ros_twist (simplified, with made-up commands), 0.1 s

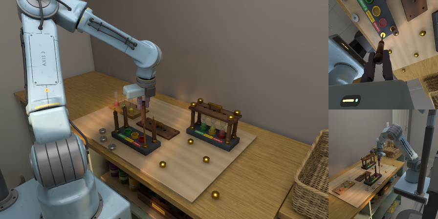R 427 68 227, 7 18 -98, 94 -34 0, 17. Base. Camera -135 -514 614, 67 59 -45, 65 -76 -1

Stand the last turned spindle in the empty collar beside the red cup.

twist: {linear: {x: -0.002, y: 0.004, z: -0.017}, angular: {x: 0.00, y: 0.00, z: 0.00}}
gripper: {position: 0.000}
cmd_vel: {linear: {x: 0.000, y: 0.000}, angular: {z: 0.00}}
